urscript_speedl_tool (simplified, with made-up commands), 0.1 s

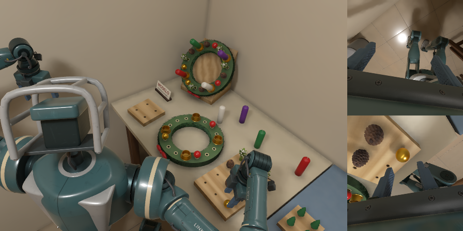R 213 821 457, -25 97 -1, 0 -1 -100, 46. L -488 632 756, 0 100 0, 98 0 -19, 110. Base. Camera 1716, 1 68 73, 100 -2 0

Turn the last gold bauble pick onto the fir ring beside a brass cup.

right: speedl(in_tool([0.029, -0.003, 0.075, 0.00, 0.00, 0.00]), a=5)
right: rq_move(148)
left: speedl(in_tool([0.000, 0.000, 0.000, 0.00, 0.00, 0.00]), a=5)
left: rq_move(0)
set_base([0.000, 0.000, 0.00])
